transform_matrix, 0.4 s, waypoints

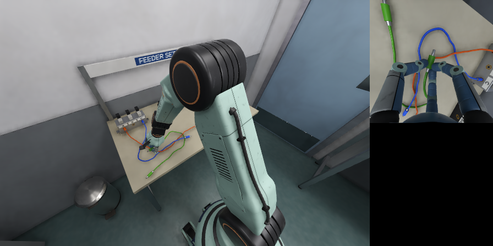R 470 82 79, 26 23 -94, 95 -21 21, 7, tips 0 -16 145, 4 7 144, -8 7 144. Base. Camera 38 163 682, 57 -41 -71, -58 -81 0
matrix: 0.151 0.954 0.259 0.470 0.948 -0.214 0.234 0.082 0.279 0.210 -0.937 0.079; gripper: 0.007; thumb: 0.000 -0.016 0.145; index: 0.004 0.007 0.144; middle: -0.008 0.007 0.144
base: 0.000 0.000 0.000

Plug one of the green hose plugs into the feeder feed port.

matrix: 0.426 0.834 0.351 0.509 0.861 -0.493 0.125 0.031 0.277 0.249 -0.928 0.085; gripper: 0.008; thumb: 0.000 0.004 0.134; index: -0.015 -0.009 0.127; middle: 0.012 -0.007 0.128
